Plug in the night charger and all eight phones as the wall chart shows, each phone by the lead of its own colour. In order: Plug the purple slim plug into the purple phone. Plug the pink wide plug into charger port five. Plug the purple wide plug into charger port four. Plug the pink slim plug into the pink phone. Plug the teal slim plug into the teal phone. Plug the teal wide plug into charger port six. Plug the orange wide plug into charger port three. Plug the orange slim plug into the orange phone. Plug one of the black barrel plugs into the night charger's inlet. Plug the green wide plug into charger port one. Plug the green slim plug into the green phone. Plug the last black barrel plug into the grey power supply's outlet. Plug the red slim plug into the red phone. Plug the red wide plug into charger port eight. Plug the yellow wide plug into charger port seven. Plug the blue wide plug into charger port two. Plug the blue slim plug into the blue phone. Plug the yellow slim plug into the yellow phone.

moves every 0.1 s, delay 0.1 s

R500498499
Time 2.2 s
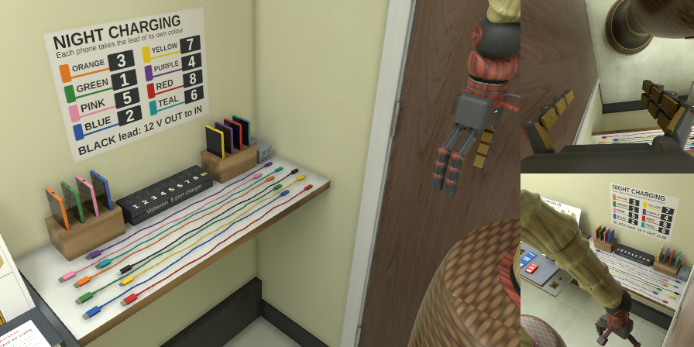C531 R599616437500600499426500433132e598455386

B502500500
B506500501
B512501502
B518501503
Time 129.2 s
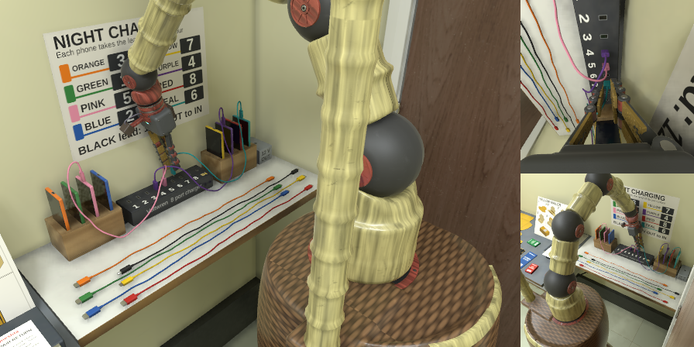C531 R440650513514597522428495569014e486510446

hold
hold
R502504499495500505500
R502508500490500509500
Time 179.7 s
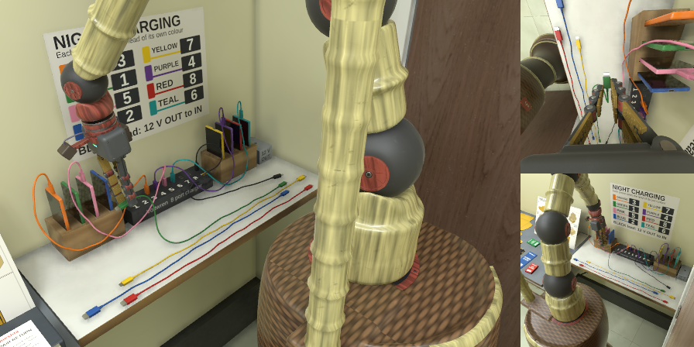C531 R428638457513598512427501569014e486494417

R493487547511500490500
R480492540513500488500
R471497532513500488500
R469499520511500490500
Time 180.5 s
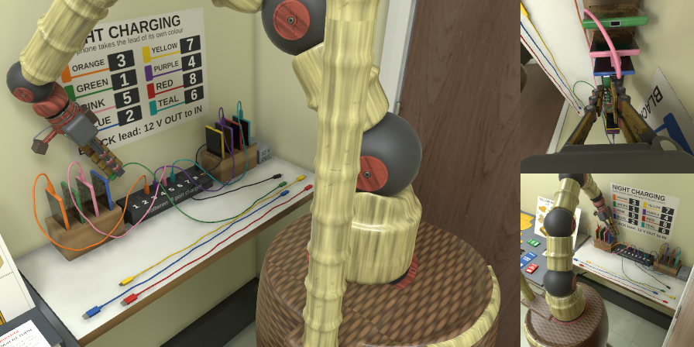C531 R413634478534588534428501570014e469509423

R496491495
R496490496498499502500
R496490496495499504500
R497491496492500508500
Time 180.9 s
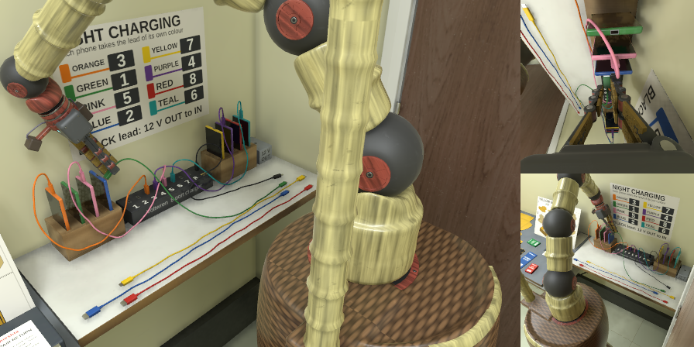C531 R411631476532589533427500569015e469508421

R498493496489500511500
R499494496487500513500
R498496497487500512500
R499497498492500508500
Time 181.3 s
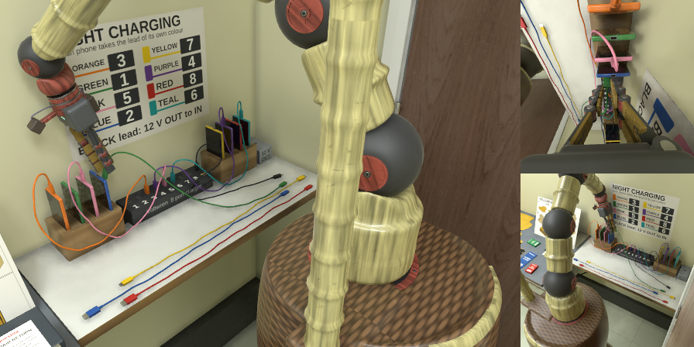C531 R410629474518596519427500569015e475502423

hold
R500499499499500501500
R501499501499500501493
R506498508499500502500
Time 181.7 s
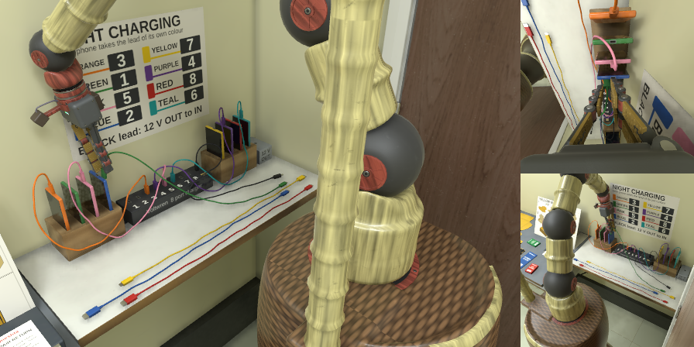C531 R409629474514598514427500569015e478501425

R513498518499500503500
R518500530497501506500
R520504536495500509500
R517515532496500508500
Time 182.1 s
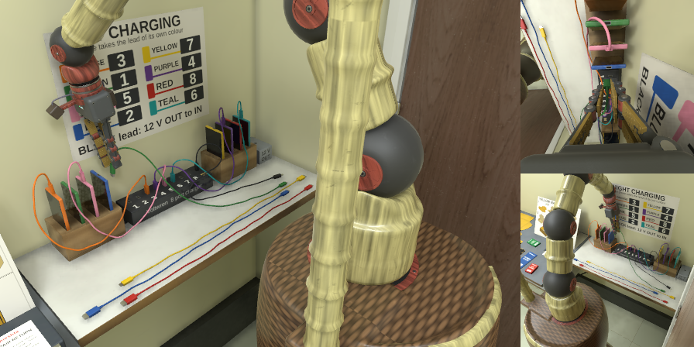C531 R414630482508599511428498569014e481500428

R512528522498500505500
R506537509
R502538502
R501532499
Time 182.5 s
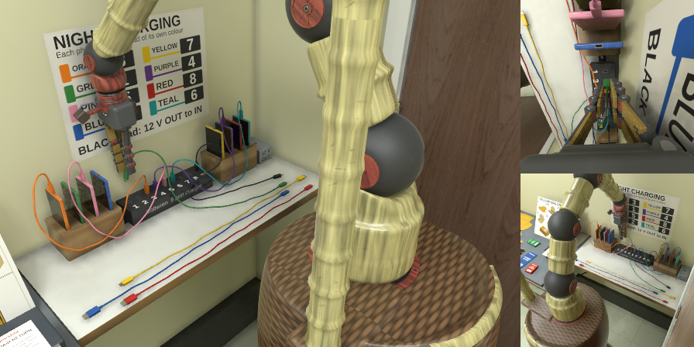C531 R418642490502600507428496569014e483504437

R502524500
R502511500
R502502500500500501500
hold
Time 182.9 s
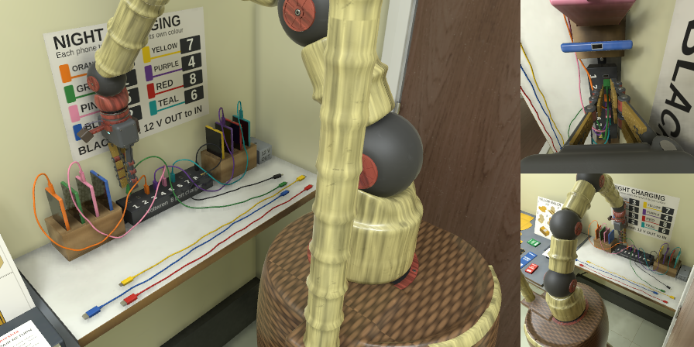C531 R418650490502600508428496569014e479509439

hold
hold
R500501498504500496500
R498503496509501491500
